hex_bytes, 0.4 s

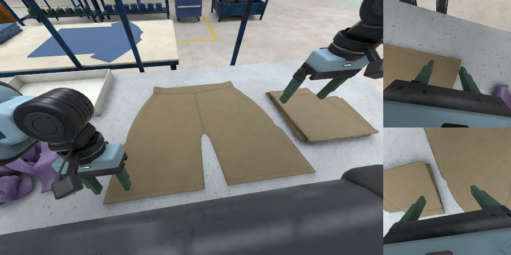R 326 252 288, 0 100 0, -99 0 -14, 110. L -200 351 63, 4 94 -35, -99 0 -13, 61. Base. Head -8 55. Camera 411, 0 82 57, 100 0 0

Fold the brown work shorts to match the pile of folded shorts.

7D172E7D87A977E885000800800800800800800720800800800800800
